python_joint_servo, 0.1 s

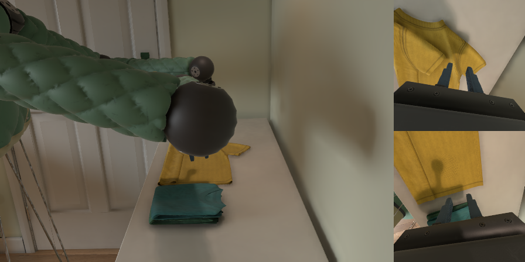R joints 75 23 -97 112 62 -86 13, 636 69 856, 17 -4 -98, 97 -19 17, 33. L joints 43 55 -52 109 59 -86 123, 738 343 862, 17 -3 -98, 97 -19 17, 33. Torso joints 725. Base. Camera 493 -974 1314, 13 93 -34, 99 -15 -5
right.servo_j([1.306, 0.404, -1.694, 1.955, 1.078, -1.494, 0.225])
right.gripper.move(0.033)
left.servo_j([0.746, 0.965, -0.905, 1.911, 1.037, -1.508, 2.145])
left.gripper.move(0.033)
torso.move(0.725)
base.move(0.000, 0.000, 0.000)

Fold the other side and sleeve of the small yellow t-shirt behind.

right.servo_j([1.302, 0.410, -1.675, 1.903, 1.130, -1.473, 0.162])
left.servo_j([0.788, 0.903, -0.918, 1.835, 1.049, -1.563, 2.121])
